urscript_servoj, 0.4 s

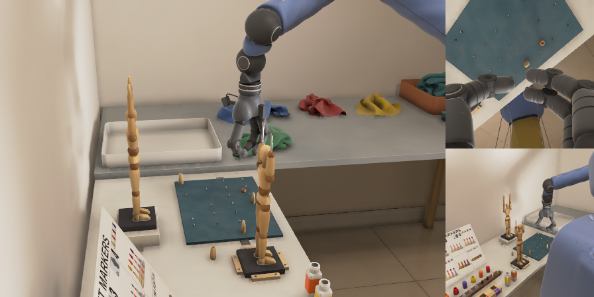R joints 124 36 -126 111 -66 19 -88, 729 -219 159, 0 0 -100, -38 -93 0, 13, tips 0 -18 158, 15 17 160, -15 17 160. Torso joints 564. Camera 471 1027 709, 23 -89 -39, -97 -26 2
servoj([2.1565, 0.6320, -2.2062, 1.9355, -1.1580, 0.3362, -1.5317])
rq_move(234)
set_thumb([0.000, -0.018, 0.158])
set_index([0.015, 0.017, 0.160])
set_middle([-0.015, 0.017, 0.160])
set_torso([0.564])

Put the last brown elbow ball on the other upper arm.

servoj([2.0223, 0.7053, -2.2096, 1.8711, -1.1503, 0.2169, -1.7545])
set_thumb([0.000, -0.019, 0.158])
set_middle([-0.015, 0.016, 0.159])
